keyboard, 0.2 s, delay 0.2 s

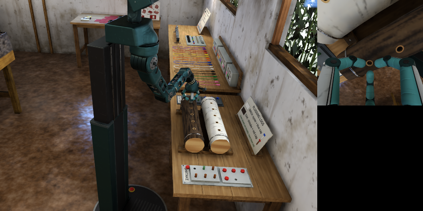R 265 924 1614, 0 100 1, -87 1 -49, 25, tips 0 -21 136, 18 10 136, -18 11 136. Base. Camera 1063, 2 51 86, 100 -5 0

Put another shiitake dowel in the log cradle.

> a2 r4 s42 e3
